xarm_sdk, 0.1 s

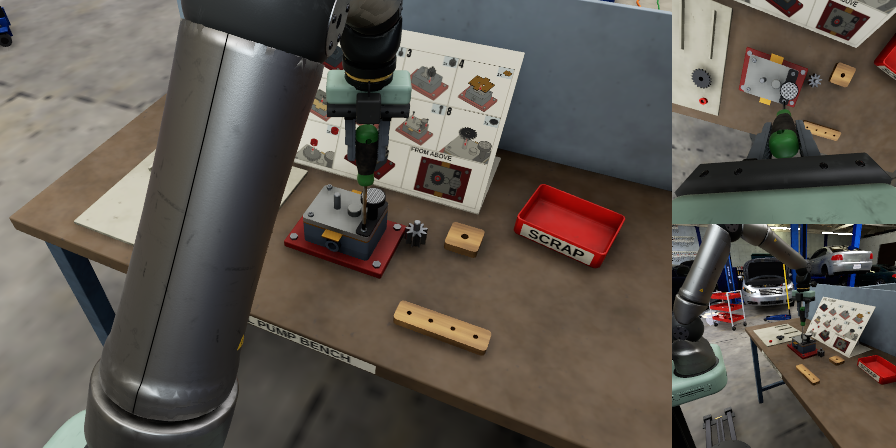R 564 29 242, 0 0 -100, 39 -92 0, 33. Camera -47 -217 741, 64 31 -70, 43 -90 -1
arm.set_servo_cartesian([564.3, 29.2, 242.0, -179.9, -0.1, 23.2])
arm.set_gripper_position(252)

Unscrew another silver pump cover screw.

arm.set_servo_cartesian([564.1, 29.0, 239.0, -179.9, -0.1, 23.3])
arm.set_gripper_position(0)
